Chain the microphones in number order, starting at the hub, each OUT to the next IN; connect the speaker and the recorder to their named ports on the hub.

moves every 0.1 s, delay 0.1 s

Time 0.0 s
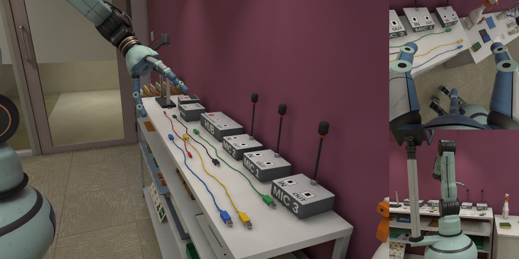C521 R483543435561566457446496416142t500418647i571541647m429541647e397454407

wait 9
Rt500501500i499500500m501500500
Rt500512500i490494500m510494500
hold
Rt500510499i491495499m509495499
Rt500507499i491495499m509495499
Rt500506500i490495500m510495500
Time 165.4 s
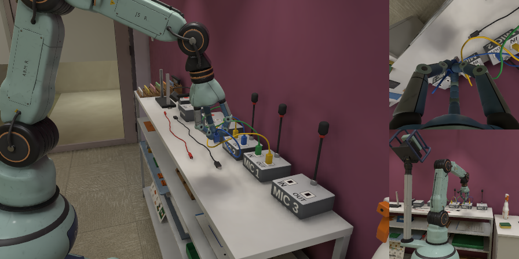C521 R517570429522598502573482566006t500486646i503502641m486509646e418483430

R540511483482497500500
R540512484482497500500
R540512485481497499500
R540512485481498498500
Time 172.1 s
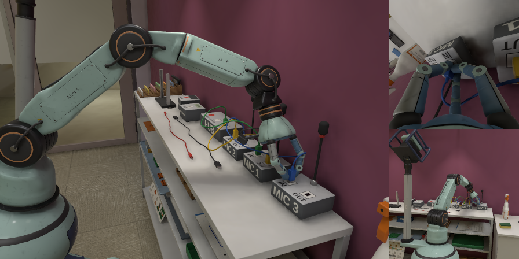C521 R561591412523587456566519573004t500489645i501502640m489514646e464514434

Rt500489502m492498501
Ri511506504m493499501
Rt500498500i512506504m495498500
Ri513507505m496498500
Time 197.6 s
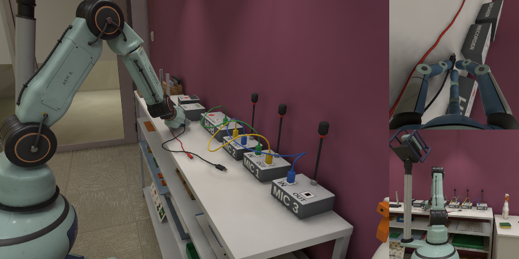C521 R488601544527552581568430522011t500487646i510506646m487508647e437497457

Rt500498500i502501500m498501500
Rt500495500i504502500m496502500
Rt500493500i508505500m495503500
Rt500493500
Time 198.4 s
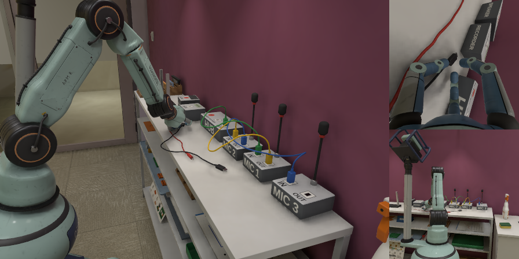C521 R488601544527552581568430522026t500479646i518510646m481511647e437497457

hold
hold
Rt500495502
R499501500
R499498499
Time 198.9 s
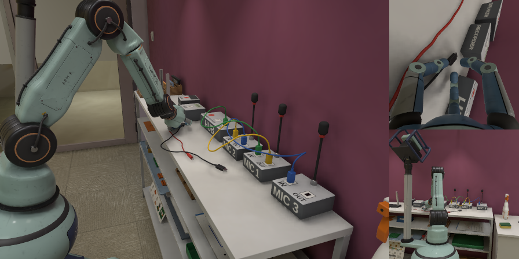C521 R488601544527552581568430522027t500479646i519511647m481511647e437497457

R499493498t500495502
R498489494
R496487486t500501500
R494488480t500504499
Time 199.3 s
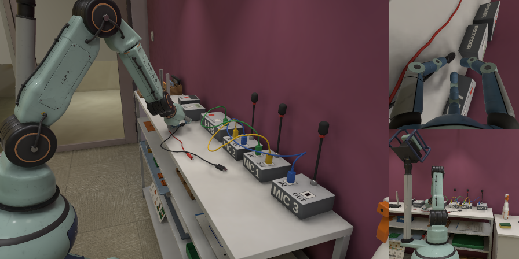C521 R488598543527552581568430522030t500474648i519511647m481511647e435495455

R493488477
R493490479
R495493484
R497495490
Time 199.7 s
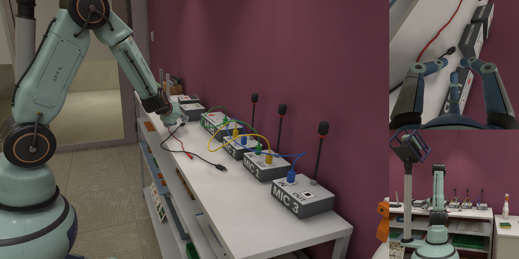C521 R485593534527552581568430522028t500478647i519511647m481511647e430490448

hold
R500499499
hold
hold
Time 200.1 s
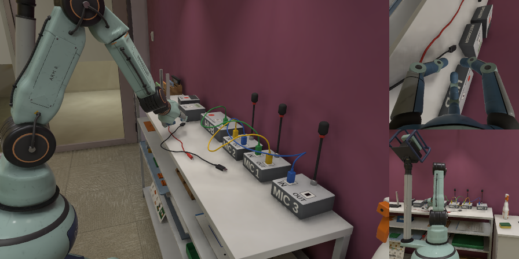C521 R484592531527552581568430522028t500478647i519511647m481511647e429489446

R500500500
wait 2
R500489494501502499500
R501477487501503498500
R501466480502504498500
R502459474502506497500
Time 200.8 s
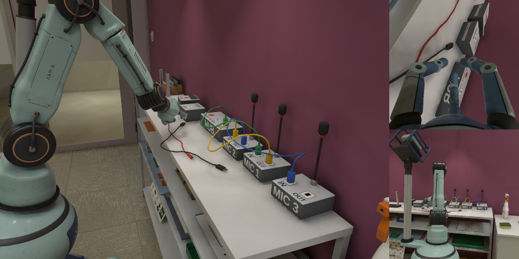C521 R484587528530551581568429520028t500478647i519511647m481511647e425487443

R503458469502506496500
R504460465503506496500
R504464461503507496500
R504468458502507496500
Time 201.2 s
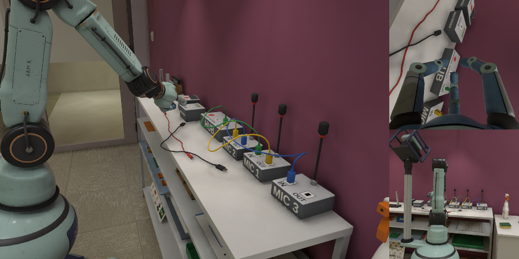C521 R485569515539546580565425511028t500478647i519511647m481511647e408480430

R505473454502506496500
R506478451502506497500
R506484451503506497500
R505490454502506496500
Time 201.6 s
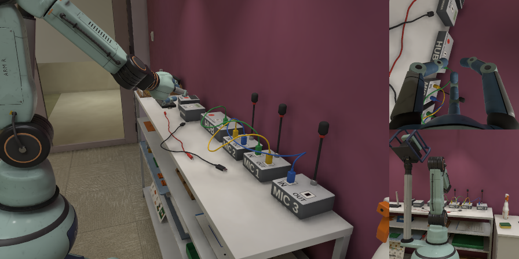C521 R487556495549541577562421502028t500478647i519511647m481511647e391478425

R504495465502505497500
R503499477501503498500
R502501487
R501501494500501500500
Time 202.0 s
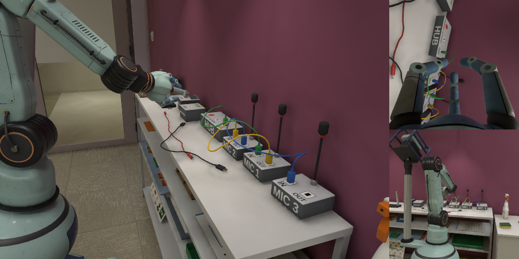C521 R489553479556536575558419496028t500478647i519511647m481511647e385479428

R501500498
hold
hold
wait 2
B500503500
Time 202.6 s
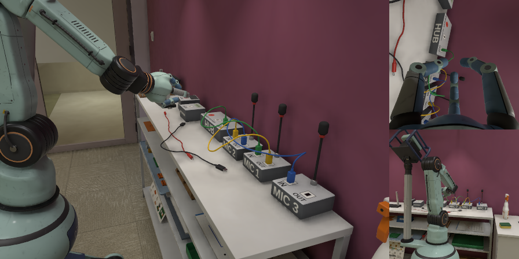C521 R489553477556536574558419495028t500478647i519511647m481511647e384479429

B500506500
B500509500
B500512500
B500515500
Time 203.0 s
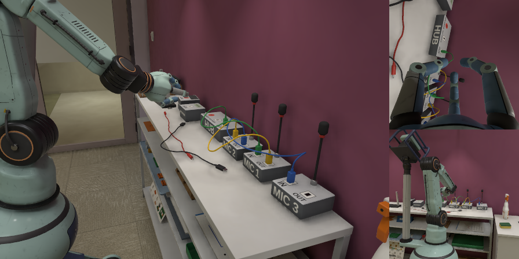C521 R488553480556536574558419495028t500478647i519511647m481511647e384479431

B500518500
B500520500
B500523500
B500525500
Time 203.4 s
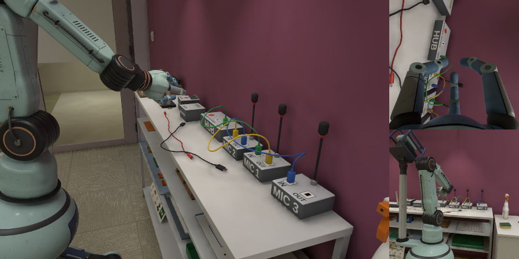C521 R486553488556536574558419495028t500478647i519511647m481511647e382479438

B500527500
B500529500
B500532500
B500533500
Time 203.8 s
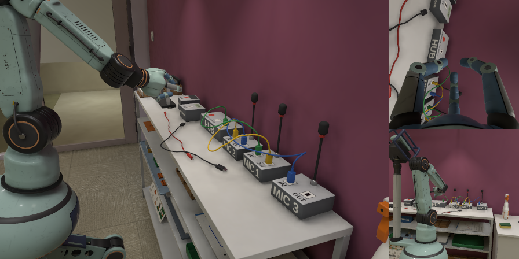C521 R482553499556536574558419495028t500478647i519511647m481511647e378479449

B500535500
B500536500
B500538501
B499538501
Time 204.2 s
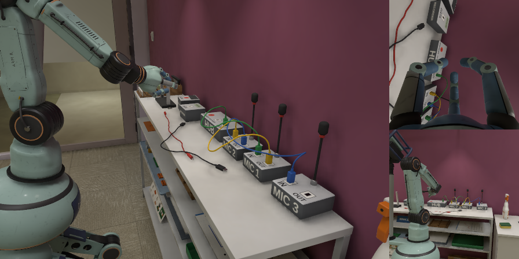C521 R477553514556536574558419496028t500478647i519511647m481511647e373479464

B499539500
B500539500
B500540500
B500540500
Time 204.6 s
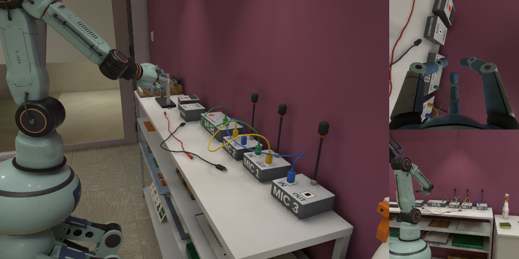C521 R472553530556536574558419496028t500478647i519511647m481511647e368479480

B500539500
B500538500
B500537500
B500536500
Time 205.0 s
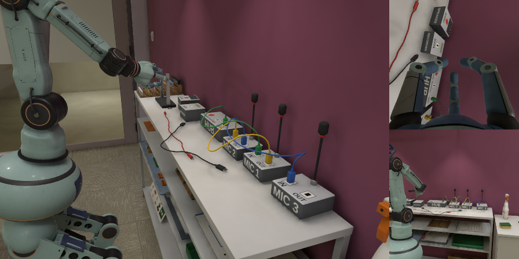C521 R466553547556536574558419496028t500478647i519511647m481511647e362479496

B500536500
B500535500
B500533500
B500531500
